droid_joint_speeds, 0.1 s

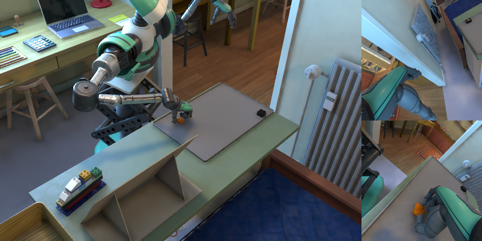R joints 111 90 -112 132 104 -49 -39, 376 -212 13, -1 0 -100, 31 95 -1, 14, tips 17 27 106, 17 67 108, 6 44 74, -10 40 66, -21 39 59. L joints 7 56 56 129 75 -111 10, 362 436 210, 0 0 -100, -100 0 0, 96, tips 15 12 123, 21 -106 124, 4 -106 125, -13 -107 122, -28 -104 102. Torso joints 168. Base. Camera 876 -1442 1115, -29 71 -64, 92 38 1

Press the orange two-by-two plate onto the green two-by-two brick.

[-0.01, 0.00, -0.01, 0.01, -0.02, 0.02, 0.00, 0.86, 0.000, 0.000, 0.000, 0.000, 0.000, 0.000, 0.000, 0.000, 0.000, 0.000, 0.000, 0.000, 0.000, 0.000, 0.000, 0.00, 0.00, 0.00, 0.00, 0.00, 0.00, 0.00, 0.00, 0.000, 0.000, 0.000, 0.000, 0.000, 0.000, 0.000, 0.000, 0.000, 0.000, 0.000, 0.000, 0.000, 0.000, 0.000, 0.000, 0.000, 0.000, 0.00]
